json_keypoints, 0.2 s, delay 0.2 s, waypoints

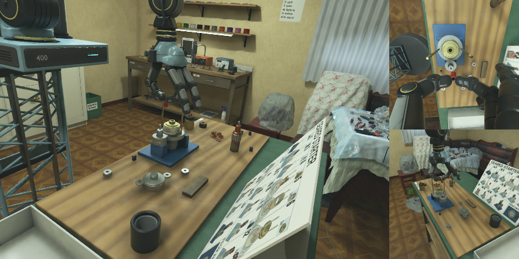R 552 66 217, 5 -1 -100, 98 -17 5, 6, tips 0 -17 158, 30 100 174, 0 12 160, -30 101 173. Base. Camera 913 -564 426, -35 86 -38, 91 41 10
{"arm": {"points": [545.4, 66.7, 336.7, 539.3, 68.2, 216.2, 564.6, 63.7, 217.6], "thumb": [0.0, -16.7, 157.8], "index": [30.3, 100.3, 174.0], "middle": [0.0, 12.2, 159.9], "ring": [-30.3, 100.6, 173.1]}, "base": [0.0, 0.0, 0.000]}

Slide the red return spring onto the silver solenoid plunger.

{"arm": {"points": [540.9, 52.6, 299.3, 537.4, 52.8, 179.0, 557.2, 50.4, 180.1], "thumb": [0.0, -13.9, 156.5], "index": [30.3, 99.9, 174.2], "middle": [0.0, 9.0, 157.8], "ring": [-30.3, 100.7, 173.6]}}
